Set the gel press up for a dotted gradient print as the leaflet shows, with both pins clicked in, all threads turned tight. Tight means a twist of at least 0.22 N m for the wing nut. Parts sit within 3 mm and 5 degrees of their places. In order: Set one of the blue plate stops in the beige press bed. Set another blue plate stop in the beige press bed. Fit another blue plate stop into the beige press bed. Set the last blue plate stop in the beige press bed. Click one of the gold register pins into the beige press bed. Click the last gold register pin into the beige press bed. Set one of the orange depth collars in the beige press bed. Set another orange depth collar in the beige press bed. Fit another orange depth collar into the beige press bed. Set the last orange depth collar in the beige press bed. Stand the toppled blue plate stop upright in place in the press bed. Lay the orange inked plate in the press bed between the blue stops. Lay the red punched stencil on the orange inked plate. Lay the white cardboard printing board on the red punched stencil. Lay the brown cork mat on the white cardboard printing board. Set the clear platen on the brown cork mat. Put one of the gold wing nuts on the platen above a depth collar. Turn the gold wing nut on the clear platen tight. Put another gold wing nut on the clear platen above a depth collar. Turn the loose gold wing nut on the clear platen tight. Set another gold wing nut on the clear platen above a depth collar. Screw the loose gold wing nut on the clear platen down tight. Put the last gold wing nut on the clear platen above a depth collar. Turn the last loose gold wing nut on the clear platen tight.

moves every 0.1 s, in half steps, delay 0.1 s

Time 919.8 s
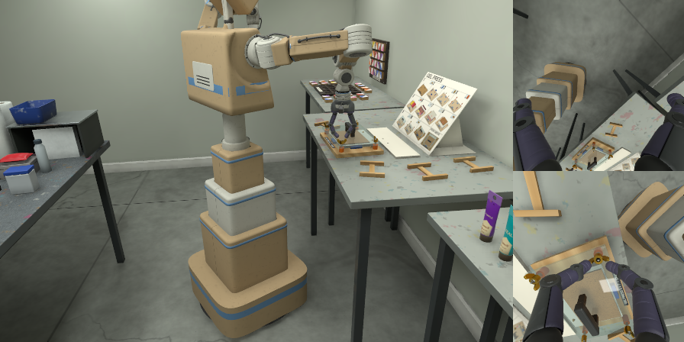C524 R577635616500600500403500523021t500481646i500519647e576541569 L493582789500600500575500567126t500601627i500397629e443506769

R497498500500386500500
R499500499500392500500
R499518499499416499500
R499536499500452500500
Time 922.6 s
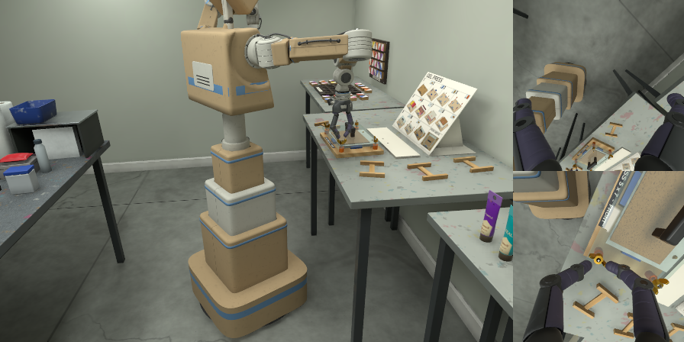C524 R577635616501600500589499545020t500482646i500519647e576544568 L493582789500600500575500567126t500601627i500397629e443506769

hold
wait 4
R499498499500454500500
R497498497500408500500
R497498497500388500500
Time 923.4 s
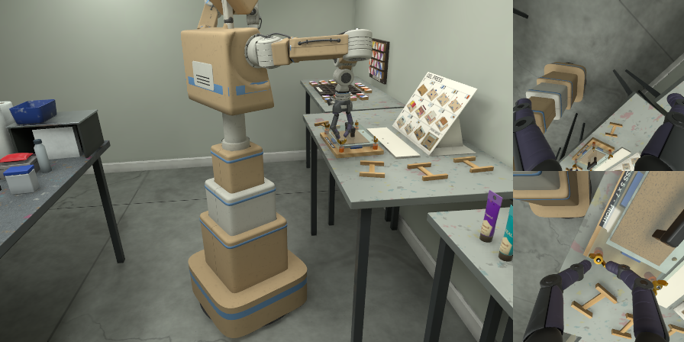C524 R577635616501600500584499555021t500481647i500519647e576544568 L493582789500600500575500567126t500601627i500397629e443506769

R499498499500388500500e500492508
R499498499499384499500
R499496499499386499500
R499496499500384500500
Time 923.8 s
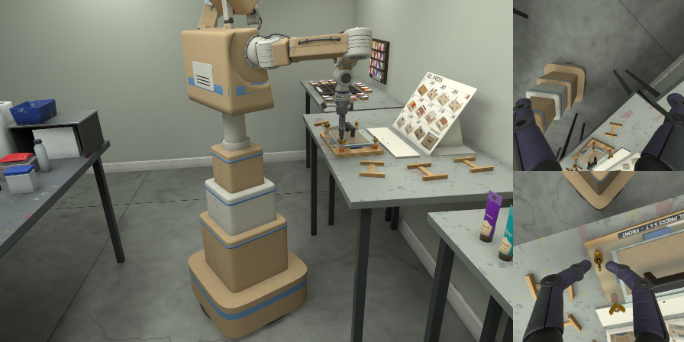C524 R577636616501600500519500598021t500481647i500519647e576543568 L493582789500600500575500567126t500601627i500397629e443506769

R499498499499386501500e502492510
R499498499499386501500
R499498499500386500500
R499498499500386500500
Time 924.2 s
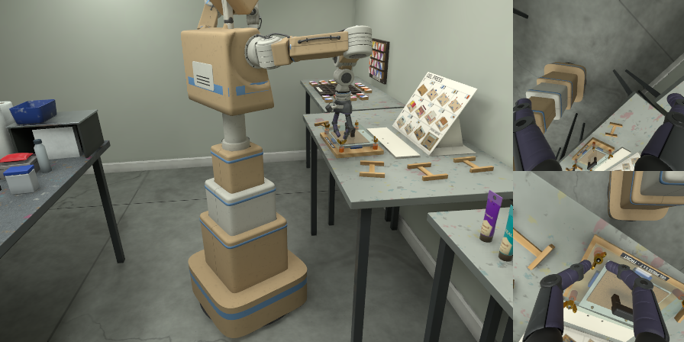C524 R577635616500600500441500581021t500481647i500519647e576541569 L493582789500600500575500567126t500601627i500397629e443506769

R499498499499388499500e503488506
R499498499499384499500
R497496500500386500500
R497498500500386500500
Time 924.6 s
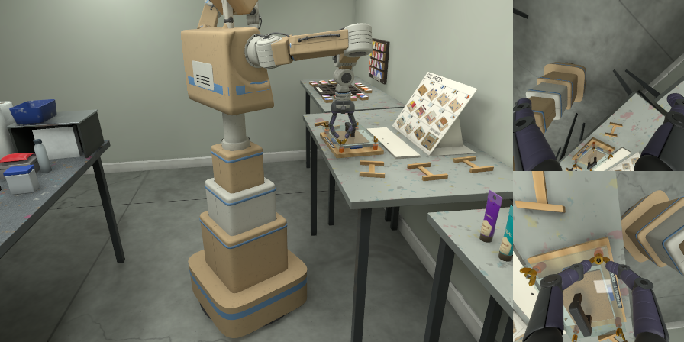C524 R578636616501600500401501513021t500481647i500519647e576540569 L493582789500600500575500567126t500601627i500397629e443505769

R499500499500390500500
R497520497500412500500e503504508
R497536497500450500500e505514513
R499528499500514500500e505516507
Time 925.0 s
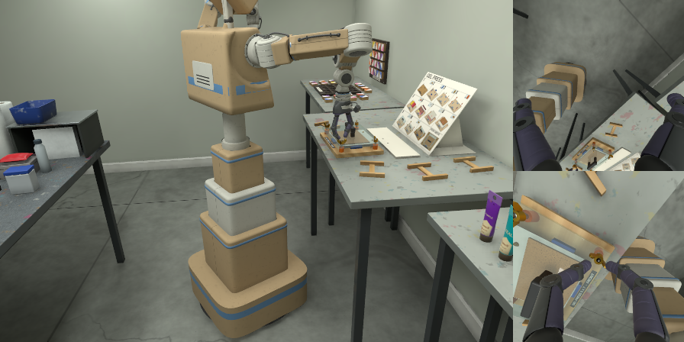C524 R577637616500600500417500444021t500481647i500519647e576540570 L493582789500600500575500567126t500601627i500397629e443506769

R500510497501574499500e501512499
R499498499501602499500e500508500 Le506504503
R499498499500608500500
R499498499500608500500t500500499
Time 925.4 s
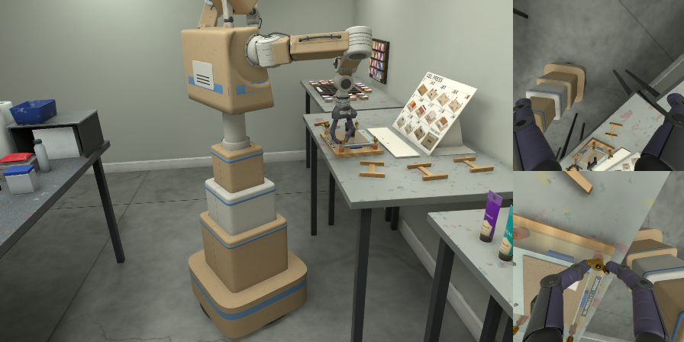C524 R578641616501600500403501476022t500480647i500519647e576543570 L493582789500600500575500567126t500601627i500397629e443506769

R499498499500610500500t500501499
R497498497501610499500e500504500 Le507500498
R497498497501610499500
R499496499500608500500
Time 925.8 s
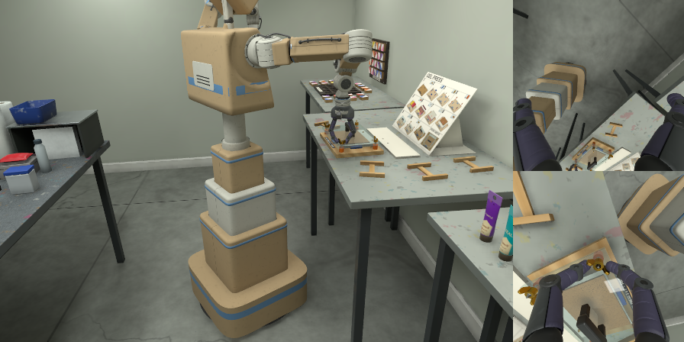C524 R578641616501600500414501551022t500480646i500519647e576545570 L493582789500600500575500567126t500601627i500397629e443506769

R499498499501612501500
R499498499501610501500
R499498499500608500500e500504500
R497498497500608500500
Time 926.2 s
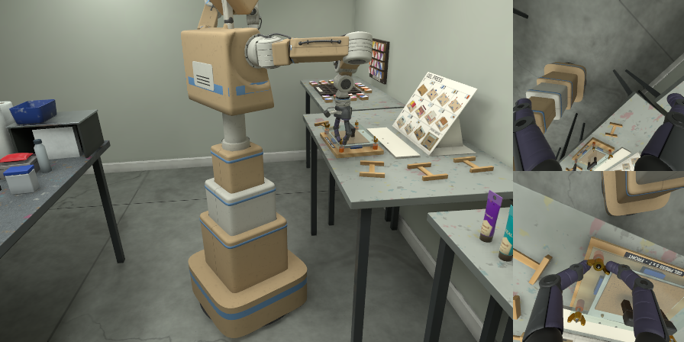C524 R578641616500600500474500597022t500481646i500519647e576546569 L493582789500600500575500567126t500601627i500397629e443506769

R497496500501610499500
R499496499501612499500e501504501
R499498499500612500500
R499498499501608501500
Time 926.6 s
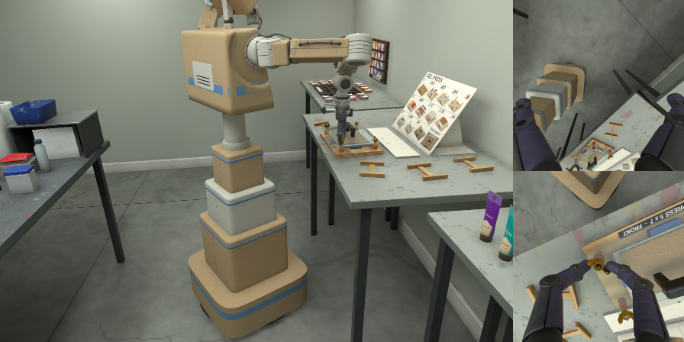C524 R578641616501600500550500587022t500481646i500519647e576547568 L493582789500600500575500567126t500601627i500397629e443506769

R499494499501598499500i500498499
R499476499501552499500t500501500
R497460500500490500500e500464503
R497466497500436500500e499462507
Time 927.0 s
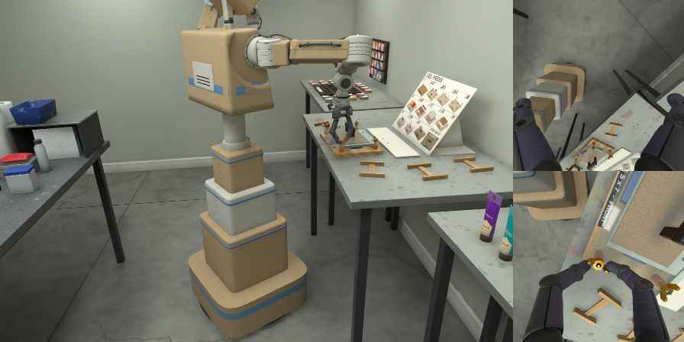C524 R578640616501600500591499542022t500481646i500519647e576548568 L493582789500600500575500567126t500601627i500397629e443506769

R499484499500404500500e500478506
R499496499499388501500t500499500i500501500e502490510
R500498500500386500500
R499498499499384499500
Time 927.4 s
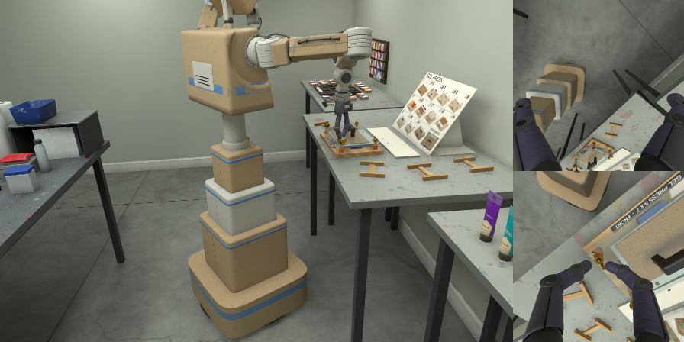C524 R577636616500600500552500585020t500482646i500518646e576542568 L493582789500600500575500567126t500601627i500397629e443506769

R497498497499386499500
R499498499500384500500e500492511
R499498499500386500500
R499498499500386500500
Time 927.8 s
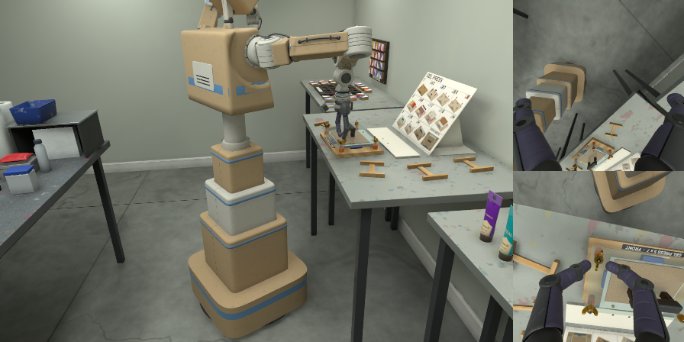C524 R577636616501600500473500596022t500481646i500519646e576541568 L493582789500600500575500567126t500601627i500397629e443506769

R496498499499386499500
R499498499499386499500
R499498499500386500500
R499498499499388501500
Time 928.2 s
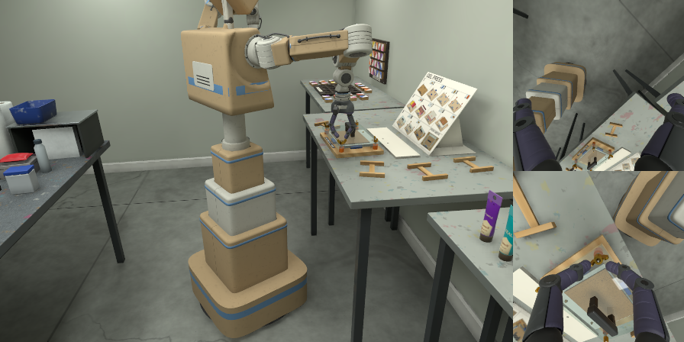C524 R577636616501600500411501546022t500481646i500519646e576541569 L493582789500600500575500567126t500601627i500397629e443506769

R499496499500384500500
R497496500499384499500e502490513
R497502500499392499500
R499520499500416500500
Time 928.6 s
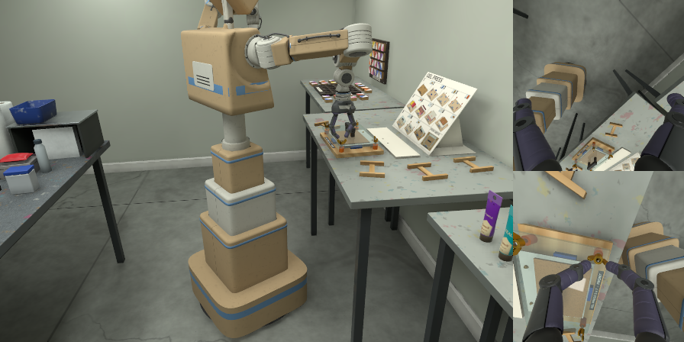C524 R577636616500600500405500468022t500481646i500519646e576540569 L493582789500600500575500567126t500601627i500397629e443506769

R500536497500448500500
R500528497500516500500
R499510499501574499500
R496498499501604499500e500506500
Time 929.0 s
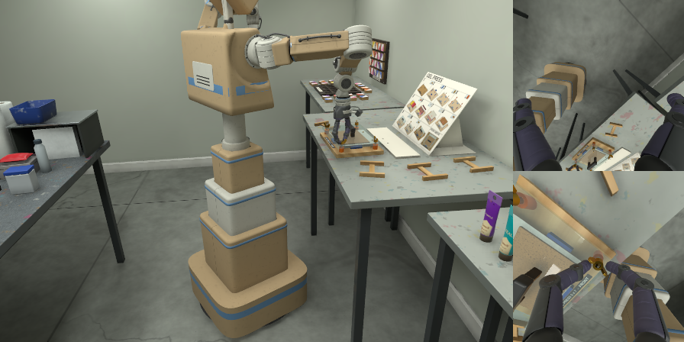C524 R578641616500600500420500439022t500481646i500519646e577542571 L493582789500600500575500567126t500601627i500397629e443506769

R496496499501610499500
R499496499500612500500t500504499i500496499
R499498499501612501500t500508498i500490497
R499498499501610501500t500512496i500484495e500504500 Le507500498
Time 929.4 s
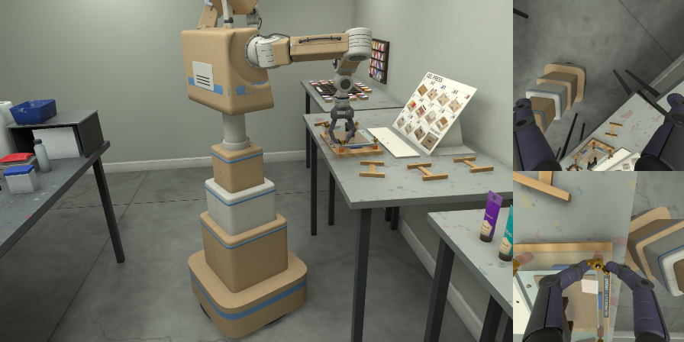C524 R577641616501600500401501510022t500480646i500519646e576544570 L493582789500600500575500567126t500601627i500397629e443506769

R499498499500612500500t500507498i500492498
R499496499500610500500
R497496497501612499500t500501500i500499500
R497498497501612499500e501502501 Le508500500
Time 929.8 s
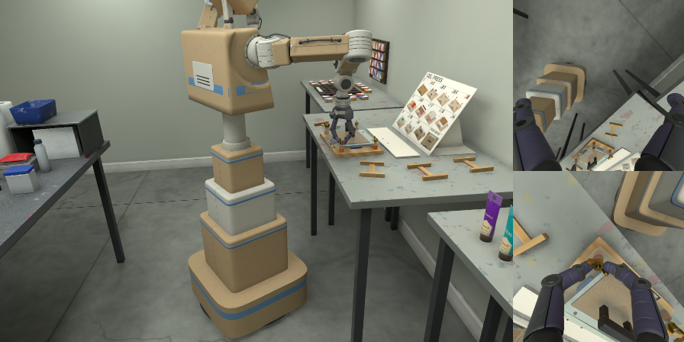C524 R578641616500600500437500578014t500484645i500514645e576545569 L493582789500600500575500567126t500601627i500397629e443506769

R499498499500612500500
R499498499501612501500t500501500e502498504 Le504500498
R499498499501612501500i500499500
R499498499500612500500t500499500
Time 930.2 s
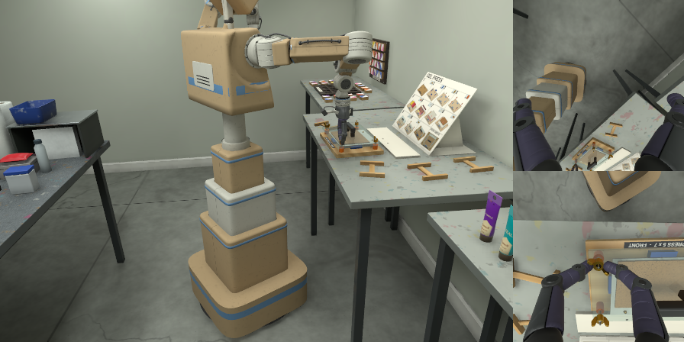C524 R578641616501600500511500599015t500484646i500515646e576546569 L493582789500600500575500567126t500601627i500397629e443506769

R499498499500610500500i500499500
R497498497500612500500i500501500
R497494497501602499500e500500497
R497476497501550499500
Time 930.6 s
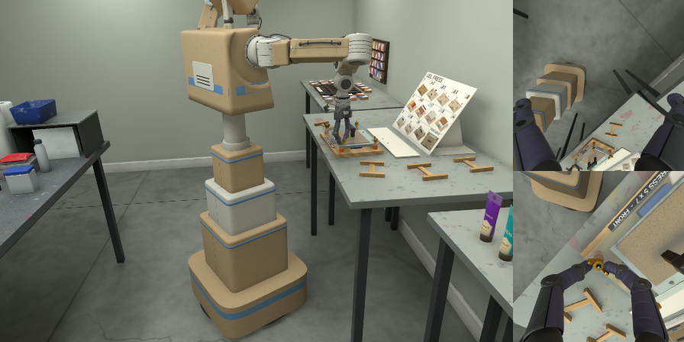C524 R577641616500600500578500562016t500483646i500516646e576548568 L493582789500600500575500567126t500601627i500397629e443506769

R499460499500498500500i500499500
R499466499500482500500
R497484500500490500500t500498500i500502500
R499496499
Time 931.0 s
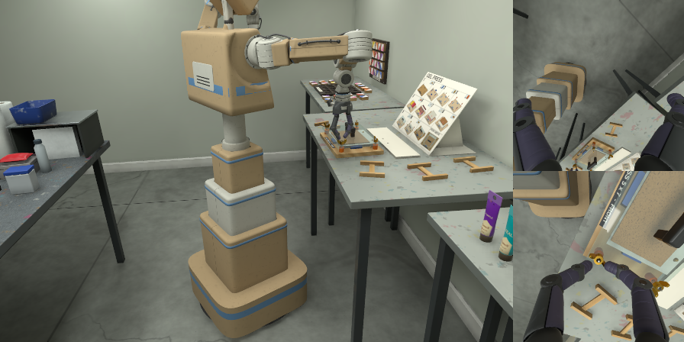C524 R577636616501600500587499549017t500483646i500516646e576544567 L493582789500600500575500567126t500601627i500397629e443506769

hold
R500498500500492500500
R499498499500456500500
R499498499500416500500
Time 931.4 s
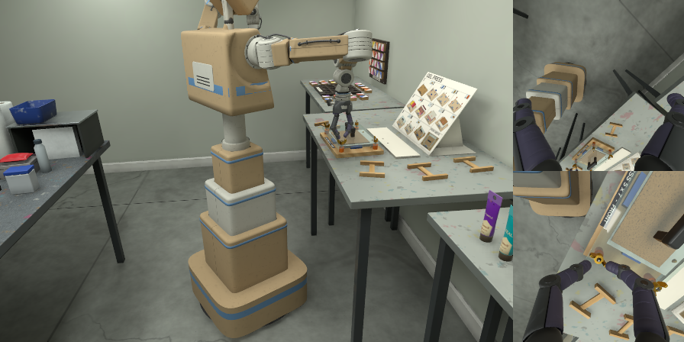C524 R577636616501600500586499551021t500481646i500519646e576544567 L493582789500600500575500567126t500601627i500397629e443506769

R499498499500392500500
R499498499499386499500e502492510
R499498499499386499500
R497498500500386500500
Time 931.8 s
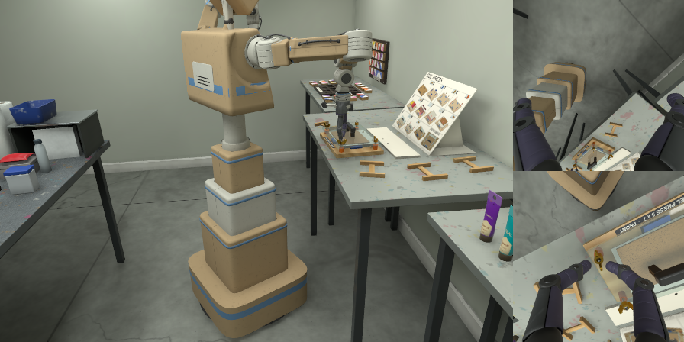C524 R578636616501600500535500594022t500481646i500519646e576544568 L493582789500600500575500567126t500601627i500397629e443506769

R497498500499388501500
R497496497500388500500e500490506
R499496499500386500500
R499498499499386499500
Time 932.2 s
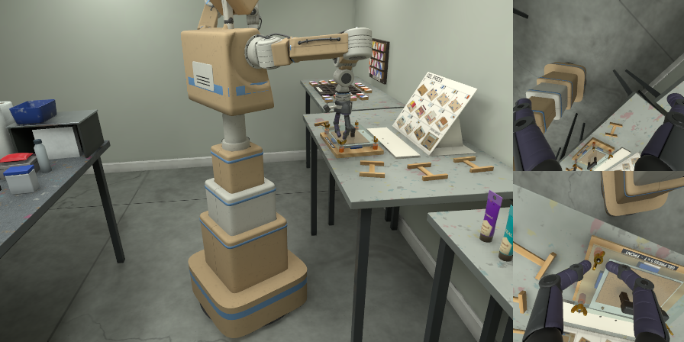C524 R577636616500600500457500590022t500481646i500519646e576542568 L493582789500600500575500567126t500601627i500397629e443506769

R499498499499388499500
R499498499500388500500e500494508
R499498499500388500500
R497498497500388500500
